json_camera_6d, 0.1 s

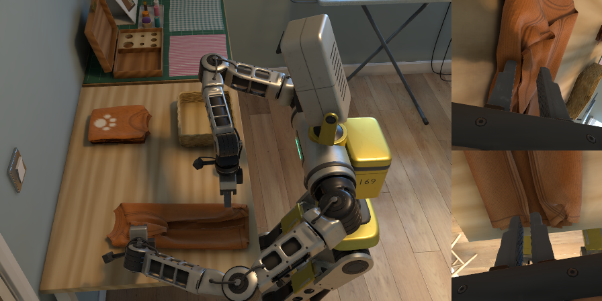R 5 152 1465, 1 81 59, -5 -59 81, 10. L -256 258 1465, -12 -10 99, -1 -99 -10, 25. Base. Camera 1271, 0 -69 -72
{"right": {"position": [0.005, 0.152, 1.465], "rotation": [-0.998, 0.042, -0.035, -0.053, -0.591, 0.805], "gripper": 0.010}, "left": {"position": [-0.256, 0.258, 1.465], "rotation": [-0.992, 0.026, -0.121, -0.014, -0.995, -0.102], "gripper": 0.025}, "base": [0.000, 0.000, 0.000]}

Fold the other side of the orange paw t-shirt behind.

{"right": {"position": [0.005, 0.152, 1.465], "rotation": [-0.998, 0.042, -0.035, -0.053, -0.591, 0.805], "gripper": 0.010}, "left": {"position": [-0.257, 0.255, 1.467], "rotation": [-0.992, 0.027, -0.124, -0.015, -0.995, -0.102], "gripper": 0.025}, "base": [0.000, 0.000, 0.000]}
